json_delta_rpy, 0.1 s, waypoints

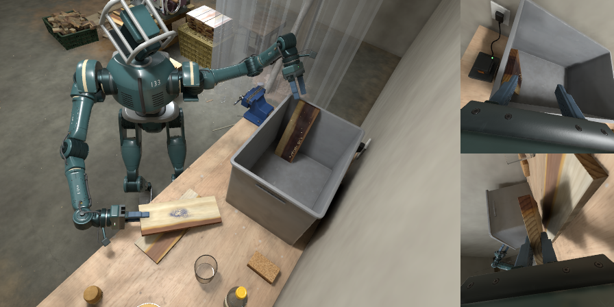R 617 13 956, -4 98 -19, 1 -18 -98, 16. L 268 647 1247, 61 33 -72, 68 -68 27, 72. Camera 1075 150 1926, -59 18 -78, 15 98 12

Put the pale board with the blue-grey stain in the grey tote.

{"right": {"position": {"x": -7.8, "y": -15.7, "z": 70.2}, "rotation": {"roll": 1.5, "pitch": -0.4, "yaw": 0.5}, "grip": 0.00}, "left": {"position": {"x": 20.3, "y": -89.3, "z": 11.9}, "rotation": {"roll": -9.9, "pitch": -11.8, "yaw": -6.0}}}
